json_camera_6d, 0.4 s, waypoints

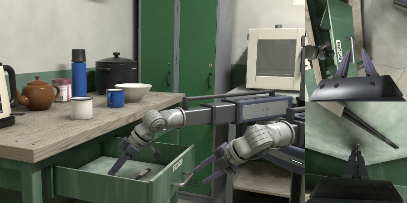R -142 248 1188, -62 77 18, 3 26 -97, 7. L 156 230 1087, -54 55 64, 61 78 -15, 34. Camera 1122, 1 -99 -15
{"right": {"position": [-0.142, 0.248, 1.188], "rotation": [0.787, 0.589, 0.183, 0.033, 0.255, -0.966], "gripper": 0.007}, "left": {"position": [0.156, 0.230, 1.087], "rotation": [0.578, -0.309, 0.755, 0.610, 0.779, -0.147], "gripper": 0.034}}

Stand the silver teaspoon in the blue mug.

{"right": {"position": [-0.123, 0.210, 1.211], "rotation": [0.626, 0.529, 0.573, 0.209, 0.594, -0.777], "gripper": 0.000}, "left": {"position": [0.157, 0.230, 1.087], "rotation": [0.578, -0.309, 0.755, 0.610, 0.779, -0.148], "gripper": 0.034}}
